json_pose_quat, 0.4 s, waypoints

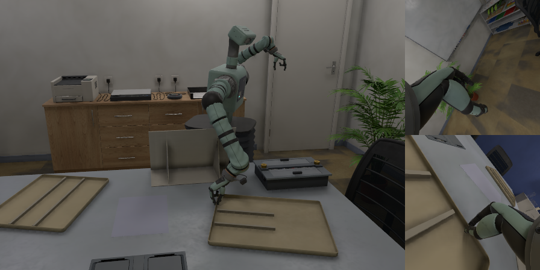R 146 -689 19, 0 0 -100, -90 -43 0, 0, tips 14 36 104, 14 46 105, 5 37 53. L 260 462 449, 0 0 -100, -100 0 0, 34, tips 12 -7 105, 12 -72 105, 5 -37 62. Base. Camera 488 -1925 742, -30 90 -31, 95 31 0
{"right": {"position": [0.146, -0.689, 0.019], "rotation": [0.002, -0.845, 0.535, 0.000], "gripper": 0.000, "thumb": [0.014, 0.036, 0.104], "index": [0.014, 0.046, 0.105], "middle": [0.005, 0.037, 0.053]}, "left": {"position": [0.260, 0.462, 0.449], "rotation": [0.002, 0.705, -0.709, 0.001], "gripper": 0.034, "thumb": [0.012, -0.007, 0.105], "index": [0.012, -0.072, 0.105], "middle": [0.005, -0.037, 0.062]}, "base": [0.000, 0.000, 0.000]}

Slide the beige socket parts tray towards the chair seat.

{"right": {"position": [0.173, -0.715, 0.020], "rotation": [0.003, -0.858, 0.514, -0.001], "thumb": [0.017, 0.064, 0.087], "index": [0.020, 0.014, 0.085], "middle": [0.005, 0.037, 0.054]}, "left": {"position": [0.261, 0.462, 0.449]}}
